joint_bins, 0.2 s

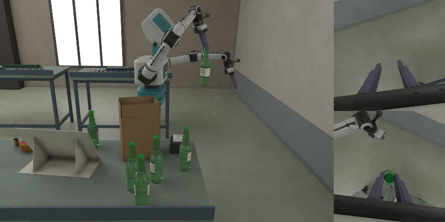R joints 145 15 -90 65 124 -102 33, 436 -35 1397, 35 17 -92, 44 -90 0, 29. L joints 102 26 -94 60 86 -77 36, 689 203 1073, 39 0 -92, 0 -100 0, 50. Torso joints 394. Base. Camera 441 -1906 1592, -14 93 -34, 99 15 1

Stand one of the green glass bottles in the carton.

128 128 128 128 128 128 128 0 128 128 128 128 128 128 128 99 128 128 128 110
